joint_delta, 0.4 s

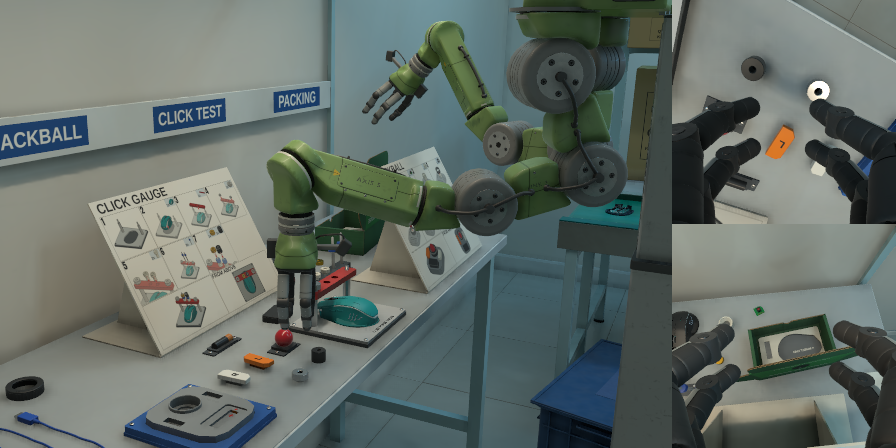R joints 22 0 75 69 58 -130 127, 603 -352 365, 67 -6 -74, -8 -100 0, 74, tips 18 -45 146, 18 45 147, -18 45 147, -18 -45 147. L joints 27 -25 86 46 51 -135 -43, 433 376 98, 0 -1 -100, -40 91 0, 37, tips 19 26 147, 18 -26 147, -18 -27 147, -18 26 147. Torso joints 717. Base. Camera -142 1380 562, 43 -86 -25, -89 -45 1

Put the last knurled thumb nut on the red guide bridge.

R500496517484497505497501t500500500i500500500m500499500r500500500 L566516486473465550745499t500500500i500500500m500500500r500500500 T497 B500500500
